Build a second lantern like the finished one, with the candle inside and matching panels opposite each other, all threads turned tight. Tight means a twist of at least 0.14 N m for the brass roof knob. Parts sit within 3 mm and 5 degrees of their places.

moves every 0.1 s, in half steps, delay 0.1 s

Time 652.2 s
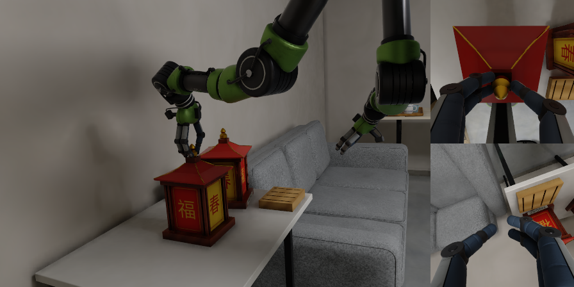C511 R612583582443576532437485423016t500483645i512516647m488516647e607519470 L477561525500600500558500581027t500522645i512478647m488478647e526505448

Lt500506500m500495500
Li500498500
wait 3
L502474496
L502450496
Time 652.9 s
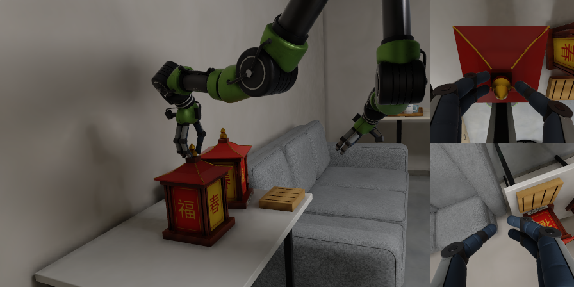C511 R612583582443576532437485423016t500483645i512516647m488516647e607519470 L477561525500600500558500581038t500528645i512473647m488473647e526505448

L498430492506500501500
L492428485512502502500
L476440464528504511500
L458456443543506521500
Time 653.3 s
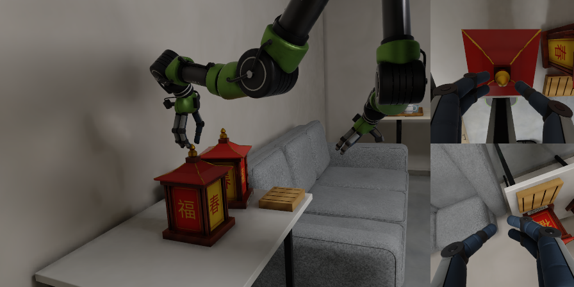C511 R612583582443576532437485423016t500483645i512516647m488516647e607519470 L476550524499600505558497581038t500528645i512473647m488473647e527507445

L448480420553506537500
L445498407553504549500
L449512400548500558500
L455518401541496563500
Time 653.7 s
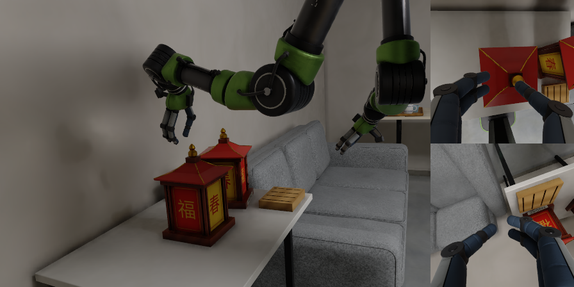C511 R611583582443576532437485423016t500483645i512516647m488516647e607519470 L466547512479592534563487577038t500528645i512473647m488473647e537518427

L462518409531494560500
L470516420521492554500
L478512439513492543500
L485508456507492533500
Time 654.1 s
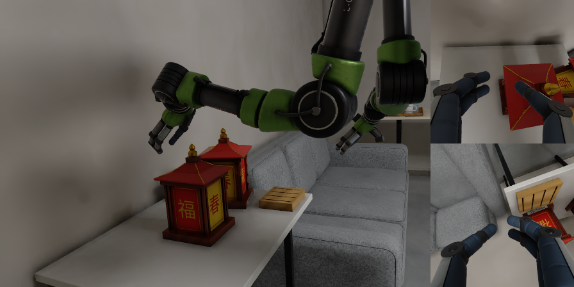C511 R612583581443576532437485423016t500483645i512516647m488516647e608519470 L459550497449572548564494577038t500528645i512473647m488473647e552524414

L492504473
hold
hold
hold
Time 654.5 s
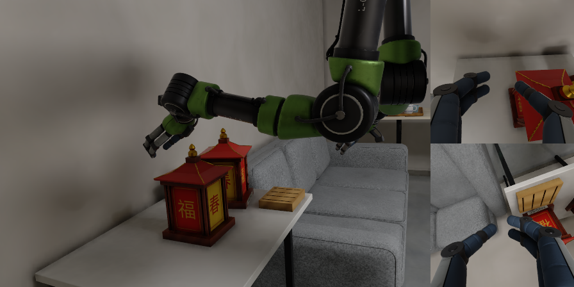C511 R611583582443576532437485423016t500483645i512516647m488516647e608519470 L457550493440565548562499578038t500528645i512473647m488473647e555525412

hold
hold
hold
L502500501
hold
hold
L503498499
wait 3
L503498499501500503500
hold
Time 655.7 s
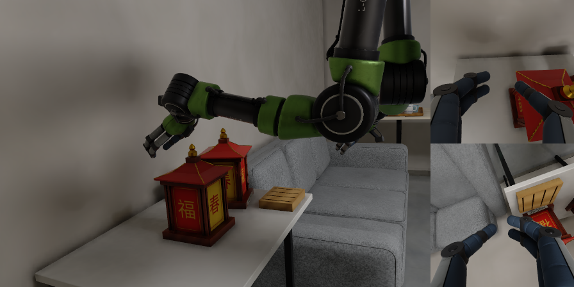C511 R612583582443576532437485423016t500483645i512516647m488516647e608519470 L457550493440565547562500578038t500528645i512473647m488473647e555525412

hold
L501498498500500500500
hold
hold
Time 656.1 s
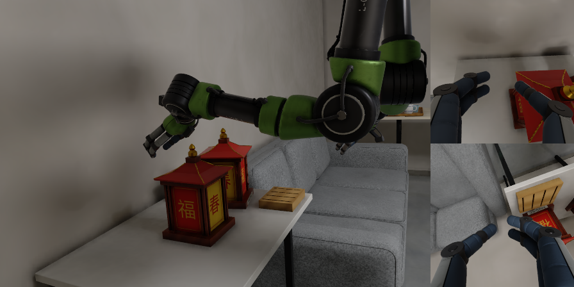C511 R612583582443576532437485423016t500483645i512516647m488516647e608519470 L457550493440564548562500578038t500528645i512473647m488473647e555525412

L503500499
hold
hold
hold
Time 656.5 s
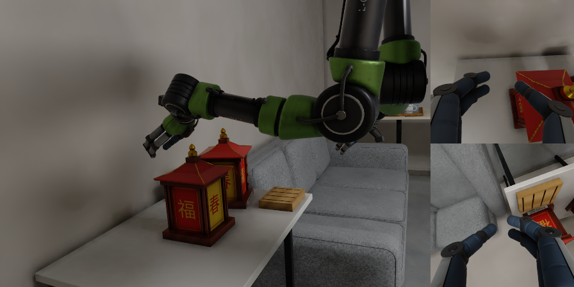C511 R611583582443576532437485423016t500483645i512516647m488516647e608519470 L457551493440564548562500579038t500528645i512473647m488473647e555525412

hold
hold
hold
hold
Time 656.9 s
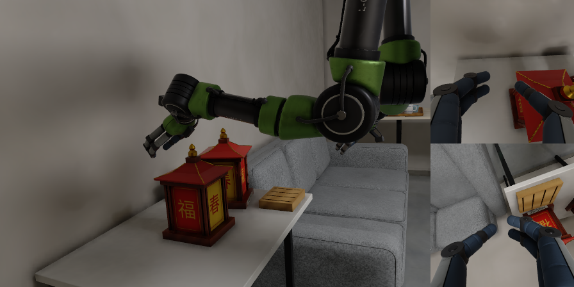C511 R612583582443576532437485423016t500483645i512516647m488516647e608519470 L457551493440564548562500579038t500528645i512473647m488473647e555525412

done
